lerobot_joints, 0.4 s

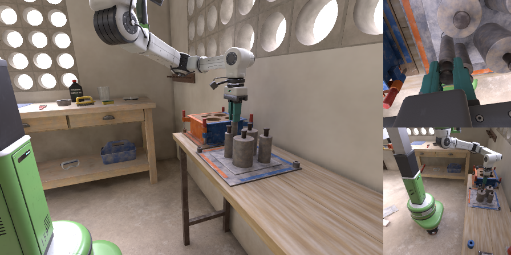R joints -42 72 93 107 -72 -93 -64, 729 -100 161, 0 0 -100, -1 -100 0, 20. Torso joints 496. Base. Camera 304 -742 335, 34 90 -27, 93 -36 -3
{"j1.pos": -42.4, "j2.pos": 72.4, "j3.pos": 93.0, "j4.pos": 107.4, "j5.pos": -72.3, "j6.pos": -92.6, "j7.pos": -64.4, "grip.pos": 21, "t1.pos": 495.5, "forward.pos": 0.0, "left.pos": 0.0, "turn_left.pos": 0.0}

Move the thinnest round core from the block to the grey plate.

{"j1.pos": -42.9, "j2.pos": 70.0, "j3.pos": 95.3, "j4.pos": 105.9, "j5.pos": -69.3, "j6.pos": -90.6, "j7.pos": -63.2, "grip.pos": 0, "t1.pos": 495.6, "forward.pos": 0.0, "left.pos": 0.0, "turn_left.pos": 0.0}
